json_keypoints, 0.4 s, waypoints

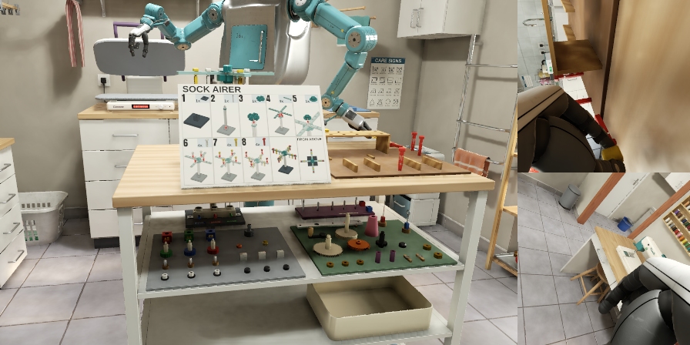R 377 -421 1235, 5 0 -100, 100 0 5, 27, tips 15 18 124, 15 76 125, 6 44 75. L -46 526 922, -65 37 -66, -50 -87 1, 5, tips 15 -32 124, 17 -60 125, 6 -44 64. Base. Camera 1550 1126 1208, -78 -57 -27, -59 80 2
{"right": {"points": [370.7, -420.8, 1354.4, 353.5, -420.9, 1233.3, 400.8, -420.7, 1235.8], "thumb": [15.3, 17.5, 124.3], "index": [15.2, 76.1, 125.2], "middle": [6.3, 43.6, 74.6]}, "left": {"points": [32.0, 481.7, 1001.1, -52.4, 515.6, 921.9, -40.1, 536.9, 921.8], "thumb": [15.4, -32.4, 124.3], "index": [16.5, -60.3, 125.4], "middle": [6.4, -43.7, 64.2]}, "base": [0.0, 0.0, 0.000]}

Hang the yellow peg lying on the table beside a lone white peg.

{"right": {"points": [370.5, -420.8, 1354.4, 353.6, -420.9, 1233.3, 400.4, -420.7, 1235.9], "thumb": [15.4, 17.4, 124.3], "middle": [6.3, 43.6, 74.8]}, "left": {"points": [66.8, 473.9, 1080.3, -0.5, 499.9, 983.9, 10.2, 516.8, 983.0], "thumb": [17.4, -43.4, 121.3], "index": [17.9, -49.1, 121.8], "middle": [6.4, -44.7, 62.7]}, "base": [-0.1, 0.0, 0.000]}
